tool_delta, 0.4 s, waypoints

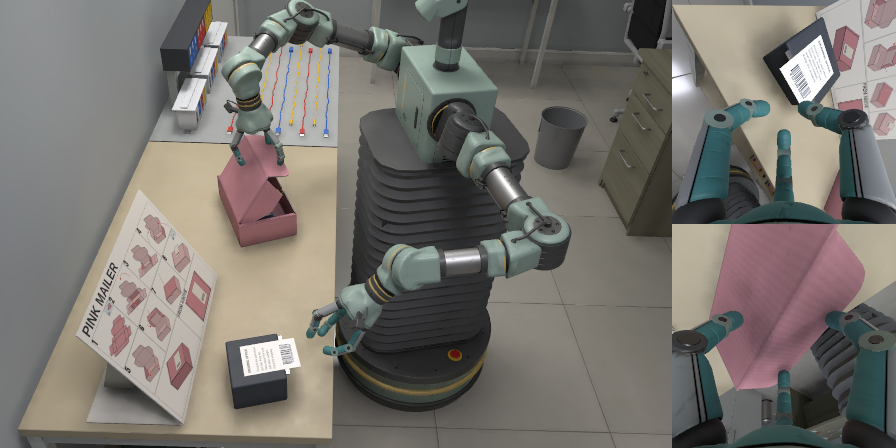R -163 906 1377, 16 98 6, 92 -18 36, 102, tips 0 -59 147, 51 30 147, -51 29 147. L 2 1003 845, -68 71 -16, -69 -70 -17, 38, tips 0 27 146, 23 -13 146, -23 -13 146. Base. Camera 1105, 2 64 77, 100 -3 0

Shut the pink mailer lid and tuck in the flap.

R501520552513500500490t500499500i492495500m508495500 L500500500500500500501t500499500i500500500m500500500 B500500500
